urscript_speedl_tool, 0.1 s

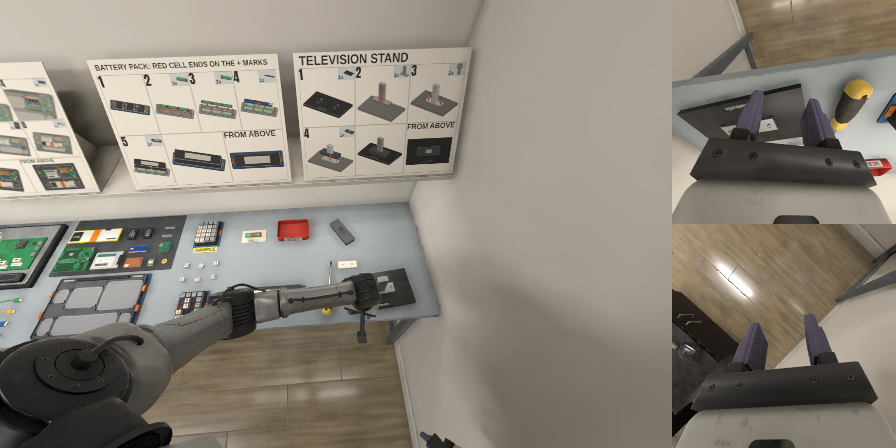R 186 732 -95, -47 82 33, 57 0 82, 48. L 77 844 240, 0 100 0, -97 0 26, 48. Base. Head 40 56. Camera 913, 0 83 56, 100 0 0

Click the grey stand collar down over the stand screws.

speedl(in_tool([0.000, 0.000, 0.000, 0.00, 0.00, 0.00]), a=5) # right
rq_move(126) # right
speedl(in_tool([0.000, 0.000, 0.000, 0.00, 0.00, 0.00]), a=5) # left
rq_move(124) # left
set_base([0.062, -0.056, -0.56])
set_head([0.00, 0.00])
